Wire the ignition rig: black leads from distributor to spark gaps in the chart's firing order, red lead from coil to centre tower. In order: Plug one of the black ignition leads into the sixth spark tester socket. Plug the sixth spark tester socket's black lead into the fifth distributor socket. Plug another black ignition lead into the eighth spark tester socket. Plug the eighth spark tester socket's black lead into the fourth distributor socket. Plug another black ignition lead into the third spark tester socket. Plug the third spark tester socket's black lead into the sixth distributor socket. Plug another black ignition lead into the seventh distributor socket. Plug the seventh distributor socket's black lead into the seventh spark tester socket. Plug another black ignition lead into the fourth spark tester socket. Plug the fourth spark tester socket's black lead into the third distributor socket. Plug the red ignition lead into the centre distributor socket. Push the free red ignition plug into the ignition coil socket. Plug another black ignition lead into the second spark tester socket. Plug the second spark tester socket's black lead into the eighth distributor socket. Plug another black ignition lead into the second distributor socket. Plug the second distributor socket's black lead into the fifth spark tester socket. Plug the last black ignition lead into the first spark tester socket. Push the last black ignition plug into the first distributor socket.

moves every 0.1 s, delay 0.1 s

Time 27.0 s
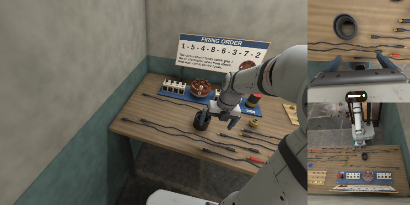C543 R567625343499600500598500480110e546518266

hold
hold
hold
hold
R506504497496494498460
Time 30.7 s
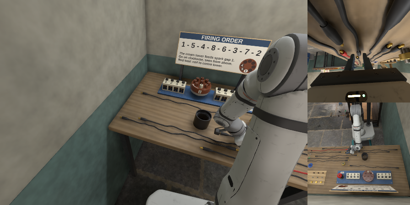C543 R617647328572564475532500595025e559529299

R506506498
R504505499
R502504499
R502506499
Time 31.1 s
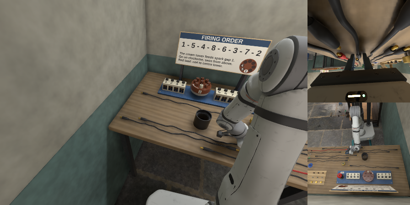C543 R619649327573564476532500595024e560530300

R502507499
R502508499
hold
hold
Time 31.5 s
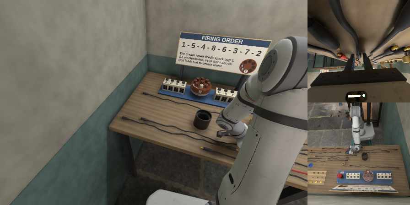C543 R619649328573563475532500595024e561530301

R502505499
R502503499501500502476
R502502499
hold
R502502500500500500500
